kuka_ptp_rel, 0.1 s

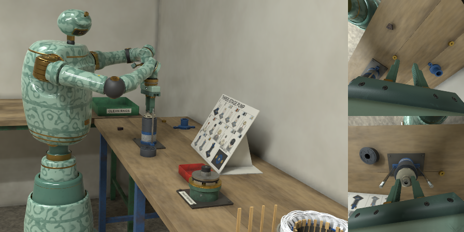R joints 84 5 -71 85 126 -135 -96, 467 19 1026, 0 0 -100, -68 73 0, 27. L joints 107 68 -89 127 -121 119 -13, 374 289 1073, 0 0 -100, 53 85 0, 34. Torso joints 340. Base. Camera 926 -1899 1412, -17 96 -20, 98 18 5

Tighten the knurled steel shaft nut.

R: PTP_REL {A1 -0.56, A2 -0.32, A3 1.01, A4 -0.25, A5 0.30, A6 -1.58, A7 -11.54}
L: PTP_REL {A1 0.08, A2 -0.04, A3 0.03, A4 -0.02, A5 0.02, A6 0.09, A7 -0.02}
